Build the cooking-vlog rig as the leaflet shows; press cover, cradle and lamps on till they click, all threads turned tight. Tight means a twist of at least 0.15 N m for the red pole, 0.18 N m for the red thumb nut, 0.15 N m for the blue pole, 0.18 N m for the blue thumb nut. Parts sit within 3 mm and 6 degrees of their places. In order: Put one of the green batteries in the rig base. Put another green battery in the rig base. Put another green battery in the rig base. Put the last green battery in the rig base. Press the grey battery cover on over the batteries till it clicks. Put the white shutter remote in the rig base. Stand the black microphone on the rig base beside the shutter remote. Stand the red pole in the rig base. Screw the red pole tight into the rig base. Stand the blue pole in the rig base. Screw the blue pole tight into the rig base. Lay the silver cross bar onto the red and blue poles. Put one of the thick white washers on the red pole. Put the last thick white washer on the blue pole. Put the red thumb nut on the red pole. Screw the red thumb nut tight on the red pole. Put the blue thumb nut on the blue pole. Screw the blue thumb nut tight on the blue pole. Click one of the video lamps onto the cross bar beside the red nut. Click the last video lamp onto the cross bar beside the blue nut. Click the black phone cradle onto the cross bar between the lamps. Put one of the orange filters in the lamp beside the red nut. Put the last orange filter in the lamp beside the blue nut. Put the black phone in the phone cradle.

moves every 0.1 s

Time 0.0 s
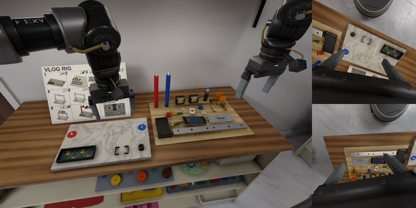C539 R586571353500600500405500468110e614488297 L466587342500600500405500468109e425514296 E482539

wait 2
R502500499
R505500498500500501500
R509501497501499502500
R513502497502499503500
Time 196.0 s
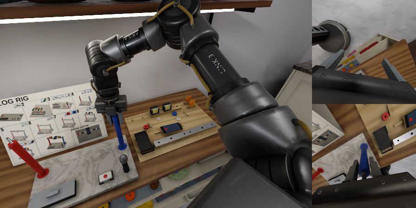C539 R459610355500600500597500524031e516514352 L374600223500600500409500541109e364521164 E462538

R500500500500437500500e501501501
R500500500500436500500
R500500500500437500500e502502502
R500500500500437500500
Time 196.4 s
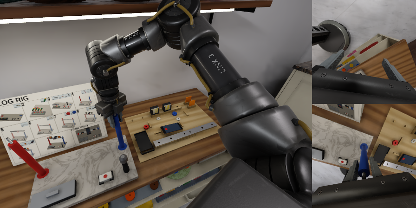C539 R459610355500600500548500588031e516514352 L374600223500600500409500541109e364521164 E462538

R500500500500437500500e501501501
R500500500500437500500
R500500500500436500500e501500500
R501499500500437500500e501501501
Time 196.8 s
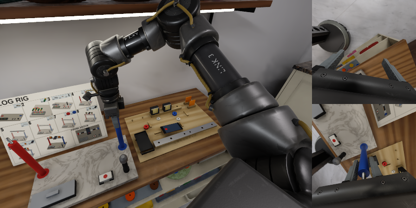C539 R459610355500600500468500595031e516514351 L374600223500600500409500541109e364521164 E462538

R500499499500436500500
R500500500500438500500e501502502
R500501500500445500500
R500500500499458500488
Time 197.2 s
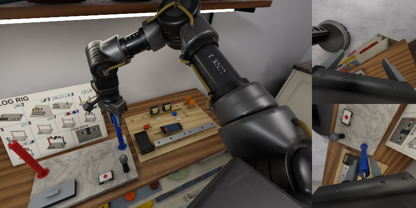C539 R459610355500600500410500543031e516515352 L374600223500600500409500541109e364521164 E462538

R501500500500488500500
R501499500500518500500
R500500500500543500500
R500500500500556500500
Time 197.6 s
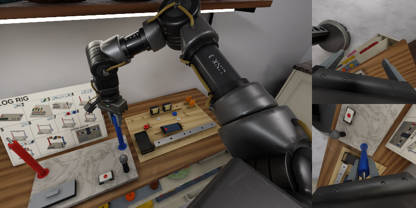C539 R459610355500600500414500550024e517515352 L374600223500600500409500541109e364521164 E462538

R500500500500563500500
R500500500500564500495
R500500500500563500500
R500500500500564500500e502509504
